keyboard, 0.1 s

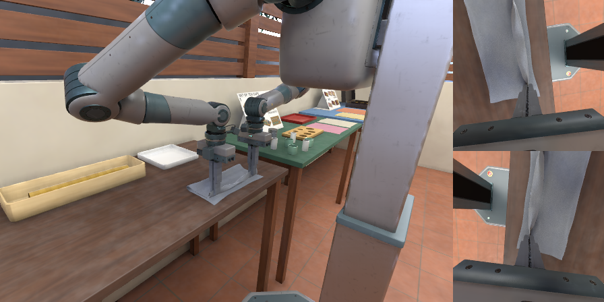R 122 400 903, 2 100 -2, -76 3 65, 2. L -21 399 732, 2 100 -2, 76 -3 -65, 2. Base. Camera 430, 1 33 94, 100 -4 0

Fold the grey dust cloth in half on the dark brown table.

R> d1 f3 s1 x2 L> d1 f2 s1 x2
